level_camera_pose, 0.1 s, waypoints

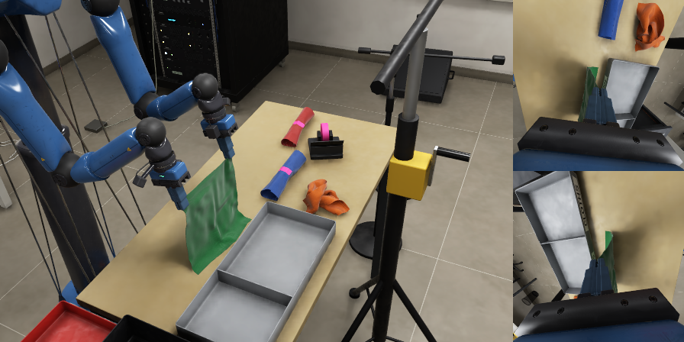R -256 920 1083, 23 97 -12, -85 26 45, 2. L -138 920 1310, 22 97 -12, 86 -25 -45, 2. Base. Camera 1165, -4 60 80, 100 6 0
R436730521523597488415526545002 L466730577522597488586475455002 B500500500

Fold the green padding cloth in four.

R431735523521597488414524545000 L461733580528595486584469455000
